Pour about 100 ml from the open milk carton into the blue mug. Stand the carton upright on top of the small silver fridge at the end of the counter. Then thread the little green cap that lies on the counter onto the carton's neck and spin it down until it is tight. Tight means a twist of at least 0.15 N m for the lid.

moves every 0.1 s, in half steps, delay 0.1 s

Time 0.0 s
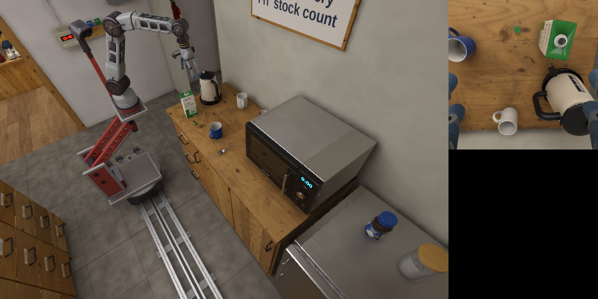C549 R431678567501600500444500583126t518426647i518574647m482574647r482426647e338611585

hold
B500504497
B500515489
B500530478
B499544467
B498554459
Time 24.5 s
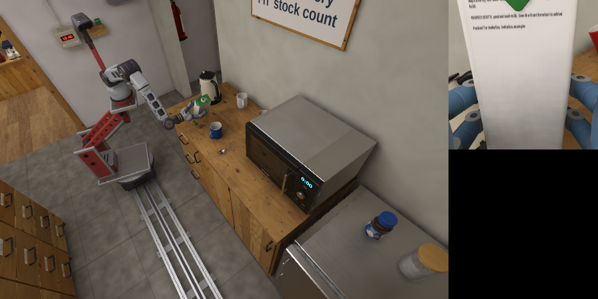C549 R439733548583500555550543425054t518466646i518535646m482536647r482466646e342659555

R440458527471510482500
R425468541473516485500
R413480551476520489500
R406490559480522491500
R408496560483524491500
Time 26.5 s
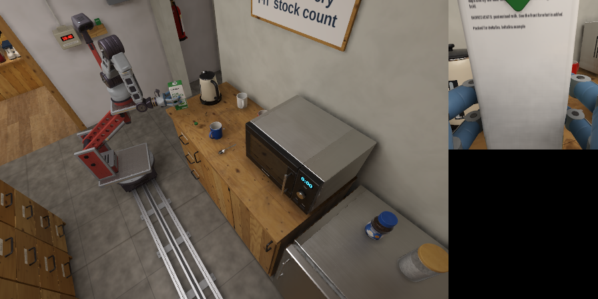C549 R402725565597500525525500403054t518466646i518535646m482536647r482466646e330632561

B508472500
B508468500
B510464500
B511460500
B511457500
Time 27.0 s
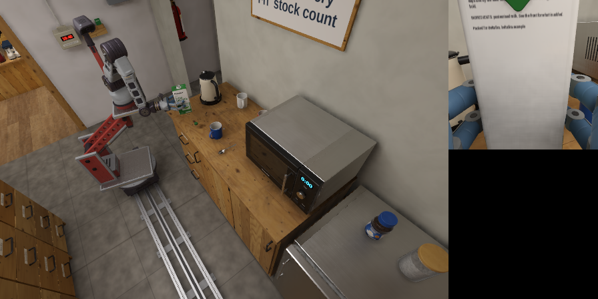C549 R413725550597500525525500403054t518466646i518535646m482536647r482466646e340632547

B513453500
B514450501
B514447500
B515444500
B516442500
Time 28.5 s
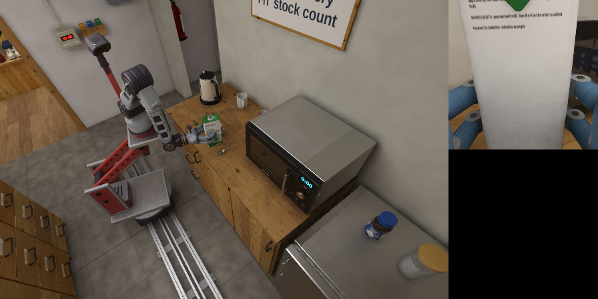C549 R468725469597500525525500403054t518466646i518535646m482536647r482466646e398632463

B520424500
B521424500
B521424500
B520423500
B520424500
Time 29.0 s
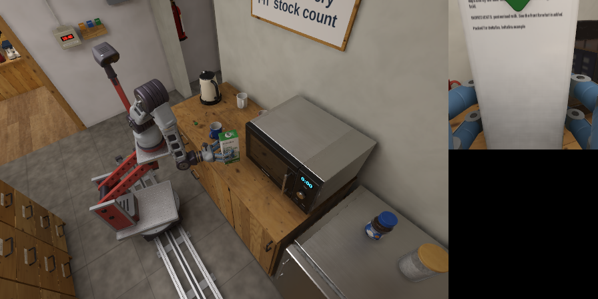C549 R491725435597500525525500403054t518466646i518535646m482536647r482466646e421632428

B520425500
B520426500
B520427500
B519428500
B519430500
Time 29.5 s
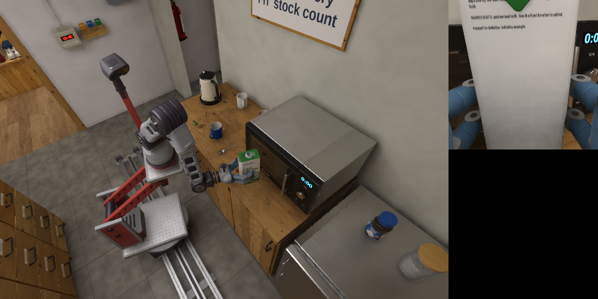C549 R514725402597500525525500403054t518466646i518535646m482536647r482466646e443632395

B519432500
B518434501
B517436500
B516439500
B515441500
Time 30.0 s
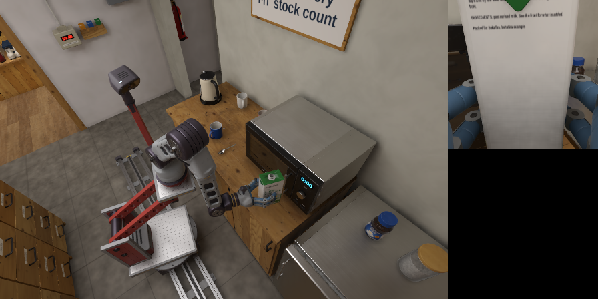C549 R534725372597500525525500403054t518466646i518535646m482536647r482466646e463632366

B515444500
B515447500
B514450500
B512453500
B511456500
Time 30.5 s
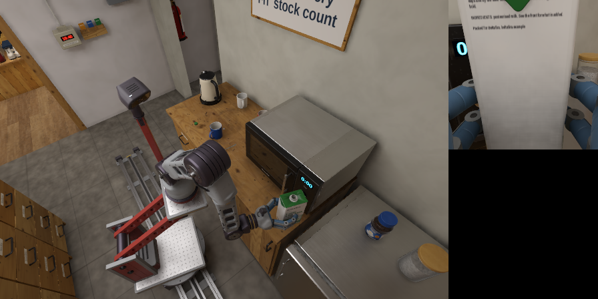C549 R551725348597500525525500403054t518466646i518535646m482536647r482466646e479632343

B511460500
B510464500
B509467500
B508471500
B506475501
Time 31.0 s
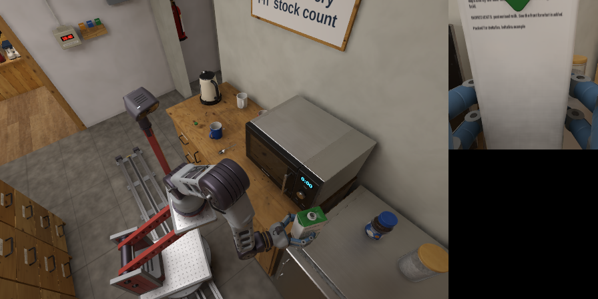C549 R562725331597500525525500403054t518466646i518535646m482536647r482466646e490632327

B505480500
B505484500
B504488500
B502491500
hold
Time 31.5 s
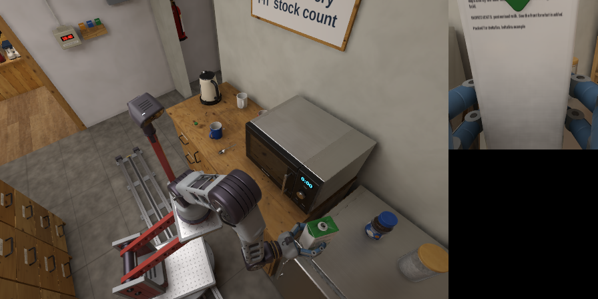C549 R567725324597500525525500403054t518466646i518535646m482536647r482466646e495632320

hold
hold
hold
hold
R516510500
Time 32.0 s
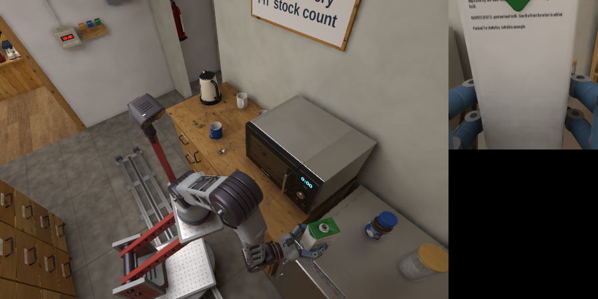C549 R568725323597500525525500403054t518466646i518535646m482536647r482466646e495632320

R536526500
R561544500
R574552500
R580562501
R576564499
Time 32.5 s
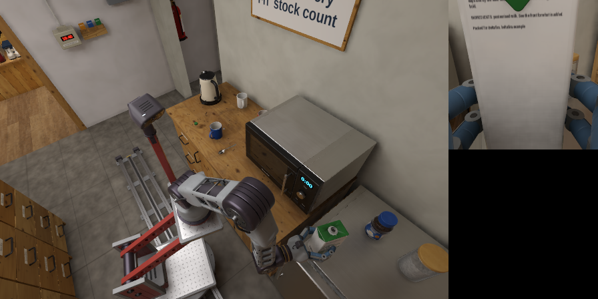C549 R581734323597500525525500403054t518466646i518535646m482536647r482466646e508644319

R568574499
R558578500
R541580501
R523572500
R510554500
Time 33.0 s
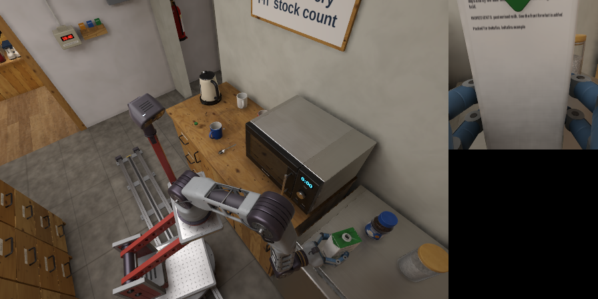C549 R596754323597499525525500403054t518466646i518535646m482536647r482466646e521664317

R503534500
R500514500
hold
hold
hold
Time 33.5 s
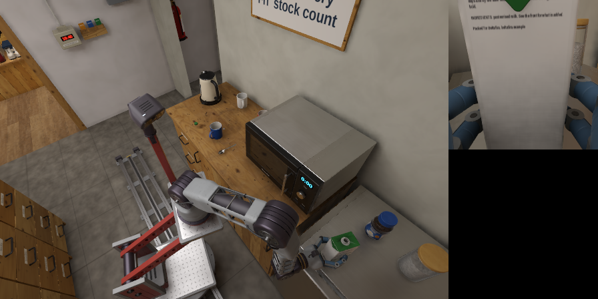C549 R597761323597500525525500403054t518466646i518535646m482536647r482466646e523668317

hold
hold
hold
R498496501
hold
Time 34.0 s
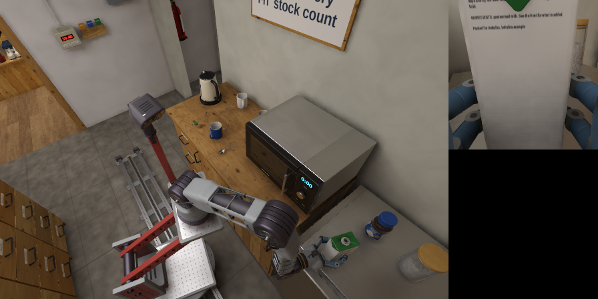C549 R597761323597500525525500403054t518466646i518535646m482536647r482466646e523668317

hold
hold
R500500500
R500504500
R500508500
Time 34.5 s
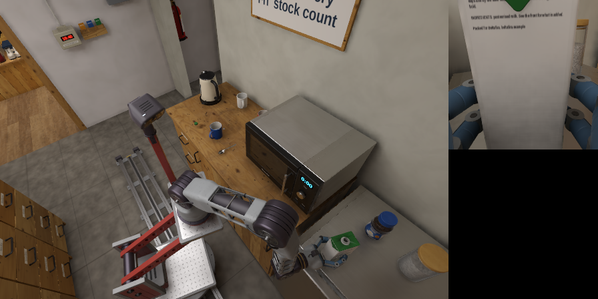C549 R597761323597500525525500403054t518466646i518535646m482536647r482466646e523668317

R500508500
R500508500
R500508500
R500508500
R500508500
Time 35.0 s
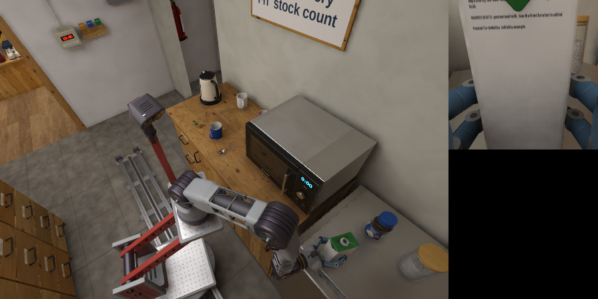C549 R597763323597500525525500403054t518466646i518535646m482536647r482466646e524671316

R500508500
R498498501
hold
hold
hold
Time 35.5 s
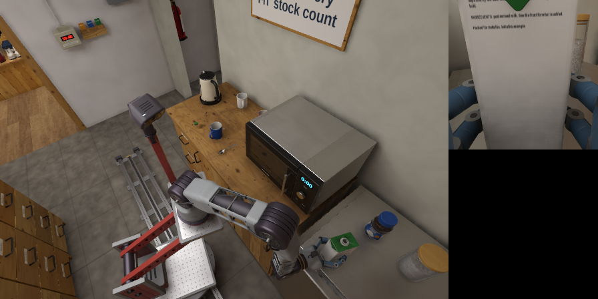C549 R597763323597500525525500403054t518466646i518535646m482536647r482466646e524670316

hold
hold
Rt500506499i500490499m500490499r500509499
Rt500499500i500499500m500499500r500501500
Ri500501500m500501500r500499500
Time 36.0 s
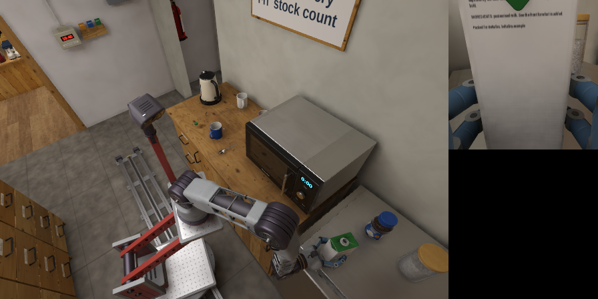C549 R597763323597500525525500403054t518466647i518536647m482536647r482466647e524670316

hold
Rt500500499i500501500m500501500r500500499
Rt500499500r500499500
Rt500495500i500504500m500504500r500495500
Rt500491500i500508499m500508499r500491500
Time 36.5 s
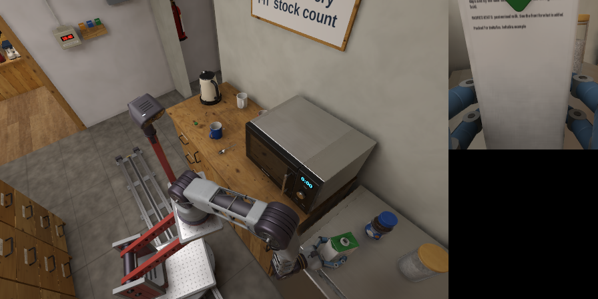C549 R597763323597500525525500403060t518463646i518538647m482539647r482463646e524670316

Rt500489500i500511500m500511500r500489500
Rt500490500i500510500m500510500r500490500
Rt500494500i500506500m500505500
Rm500502500
hold
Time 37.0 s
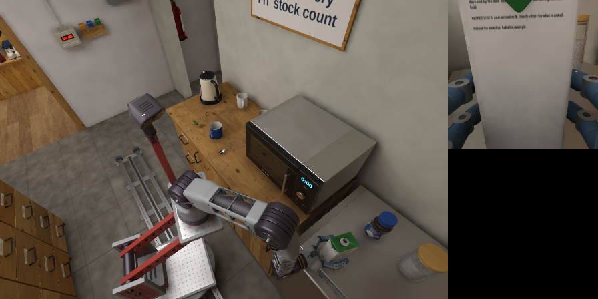C549 R597763323597500525525500403084t518450646i518550647m482550647r482451647e524670316

hold
hold
hold
hold
hold
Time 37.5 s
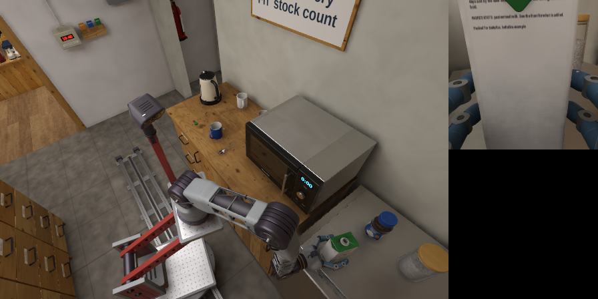C549 R597763323597500525525500403085t518450646i518550647m482550647r482450647e524670316

R490494497
R475482494
R454466488
R435452482
R427438479
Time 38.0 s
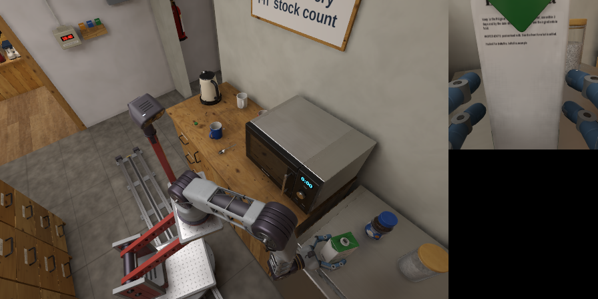C549 R590758321597500525525500403085t518450646i518550646m482550647r482450647e518664313

R430428479
R441420480500500500500
R452416482
R466428486
R478448492
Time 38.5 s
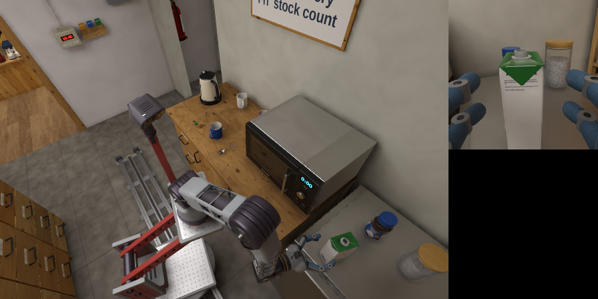C549 R574739316597500524524500403085t518450646i518550646m482550647r482450647e502644312

R489470496
hold
hold
hold
hold
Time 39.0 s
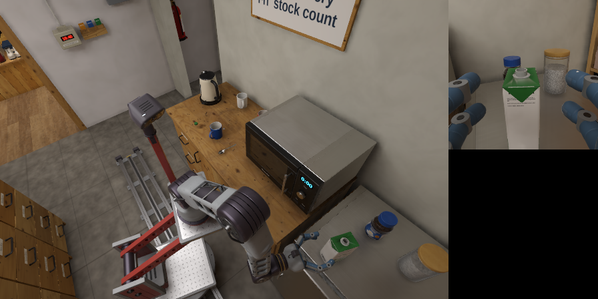C549 R572733316597500525525500403085t518450646i518550646m482550647r482450647e499641313

B500501500
B498508500
B494521500
B490537500
B487549500
